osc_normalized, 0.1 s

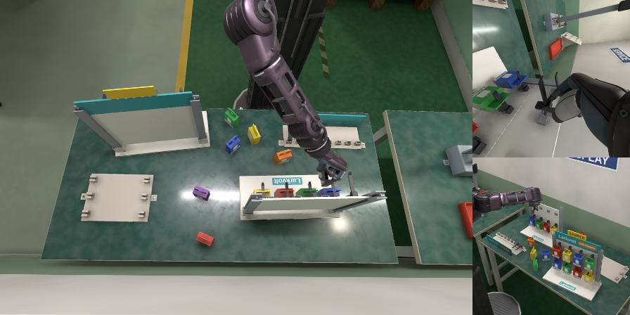R 634 -131 264, 63 -11 -77, 18 98 1, 3, tips 13 29 104, 13 52 105, 6 37 53, -8 35 47, -18 35 43. Base. Camera 746 -446 920, -33 11 -94, 20 98 4

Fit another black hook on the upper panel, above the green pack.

[0.054, -0.025, 0.044, 0.000, 0.000, 0.000, 1.00, 0.000, 0.000, 0.000, 0.000, 0.000, 0.000, 0.000, 0.000, 0.000, 0.000, 0.000, 0.000, 0.000, 0.000, 0.000, 0.000, 0.000, 0.000]
